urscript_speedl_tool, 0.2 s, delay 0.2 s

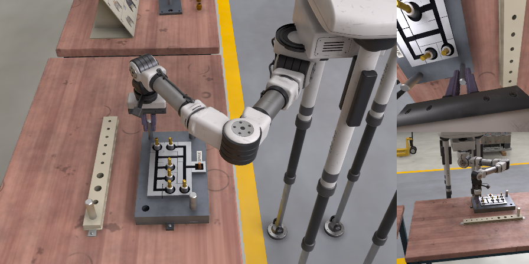R -159 957 1007, -1 100 0, -100 -1 -3, 14. Base. Camera 1895, -1 70 72, 100 1 0

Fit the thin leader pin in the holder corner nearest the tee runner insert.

speedl(in_tool([0.000, 0.001, 0.039, 0.00, 0.00, 0.00]), a=5)
rq_move(255)
set_base([0.000, 0.000, 0.00])
